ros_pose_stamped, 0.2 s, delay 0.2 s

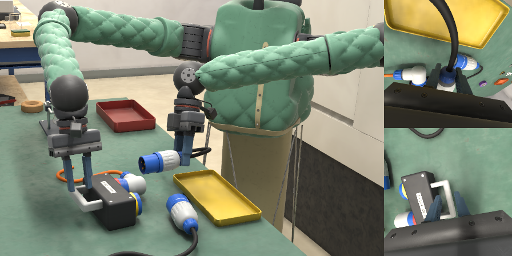R 992 -209 95, 17 20 -97, 73 -68 -1, 30. L 806 -27 113, 40 5 -91, 64 70 32, 32. Camera 2065 370 651, -91 -27 -32, -30 95 4
right_pose: {position: {x: 0.9916, y: -0.2095, z: 0.0951}, orientation: {x: -0.909, y: -0.397, z: -0.118, w: 0.057}}
right_gripper: {position: 0.0302}
left_pose: {position: {x: 0.8060, y: -0.0269, z: 0.1131}, orientation: {x: 0.376, y: 0.903, z: 0.101, w: 0.180}}
left_gripper: {position: 0.0323}

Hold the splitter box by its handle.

right_pose: {position: {x: 0.9988, y: -0.2016, z: 0.0601}, orientation: {x: -0.908, y: -0.397, z: -0.119, w: 0.053}}
left_pose: {position: {x: 0.8063, y: -0.0270, z: 0.1133}, orientation: {x: 0.376, y: 0.903, z: 0.101, w: 0.180}}
left_gripper: {position: 0.0223}
